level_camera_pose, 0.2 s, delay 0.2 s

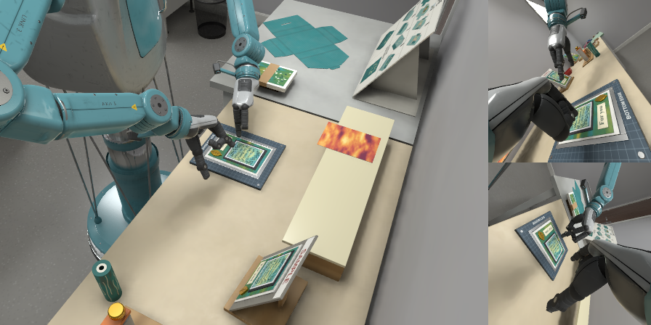R -37 653 626, 44 87 -22, 48 -3 87, 64, tips 16 -7 124, 15 101 125, 6 44 74. L 11 708 769, 0 91 -41, 2 41 91, 0, tips 21 -44 80, 18 -46 124, 6 -44 75. Base. Camera 764, 2 73 68, 100 -3 0
R491663407544587478548497587064t500500500i500500500m500500500 L503677442500591459502541591000t500500500i500500500m500500500 B500500500

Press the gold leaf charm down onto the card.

R491660399554580474545499590071t500495499i500504499 L494679438499591459502541591000i500498501
